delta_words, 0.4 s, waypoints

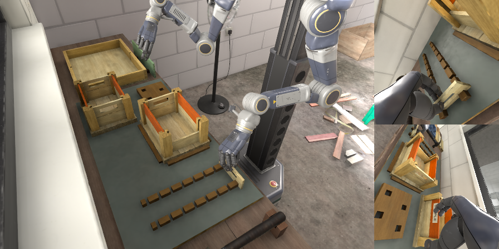R -202 522 1050, -41 91 -1, 3 0 -100, 61, tips 15 9 124, 24 84 126, 6 84 125, -10 40 66, -22 39 60. L 149 696 527, 16 94 -31, 88 0 48, 7, tips 15 -36 125, 24 -59 125, 7 -57 125, -10 -40 66, -22 -39 59. Base. Camera 1550, -1 68 73, 100 1 0

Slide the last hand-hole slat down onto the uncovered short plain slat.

R right 0 close 1t500500500i500500500m500499500r500499500l500500500 L up 2 close 3t500501500i500507500m500500500r500500500l500500500
